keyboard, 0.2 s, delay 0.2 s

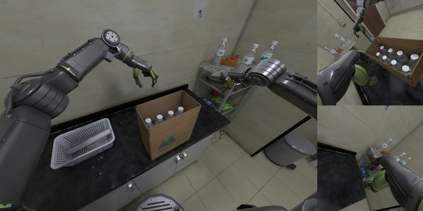R 332 303 467, 3 95 30, 11 -30 95, 47, tips 15 16 124, 23 78 126, 7 78 125, -10 40 66, -21 39 59. L -58 277 451, 13 99 0, -99 13 0, 47, tips 15 -16 124, 24 -77 126, 6 -78 125, -10 -40 66, -22 -39 60. Base. Head -7 43. Camera 1441, 0 68 73, 100 0 0

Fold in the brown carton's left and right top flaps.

-
